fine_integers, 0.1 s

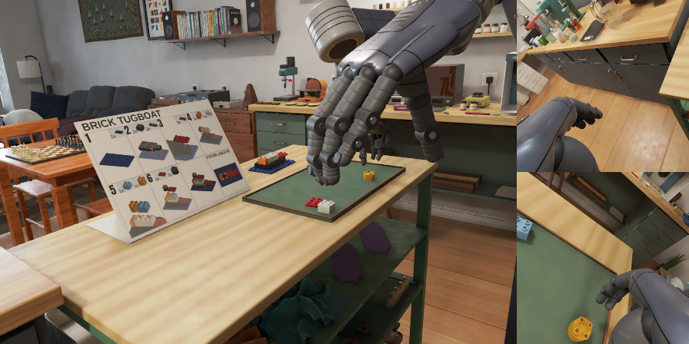R 128 -427 74, 0 -1 -100, -87 -50 0, 51, tips 15 14 124, 24 79 125, 7 80 125, -10 41 65, -21 39 60. L 535 285 295, 0 0 -100, -100 0 0, 96, tips 15 12 123, 21 -106 124, 4 -106 125, -13 -107 122, -28 -104 102. Base. Camera 731 606 396, -23 -93 -29, -96 26 -6
12823,-42692,7439,27133,-15739,25,5099,1494,1355,12434,2407,7942,12530,652,7968,12517,-968,4069,6543,-2108,3879,5956,53550,28485,29547,22196,-22200,-6,9600,1505,1201,12308,2110,-10566,12423,400,-10620,12530,-1254,-10690,12154,-2814,-10437,10222,0,0,0

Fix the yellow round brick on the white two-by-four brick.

12914,-42858,6171,27142,-15738,19,5124,1503,1283,12429,2406,7958,12531,649,7973,12513,-974,4096,6501,-2159,3864,5865,53544,28486,29542,22196,-22200,-6,9600,1505,1201,12308,2110,-10566,12423,400,-10620,12530,-1254,-10690,12154,-2814,-10437,10222,-4,3,0
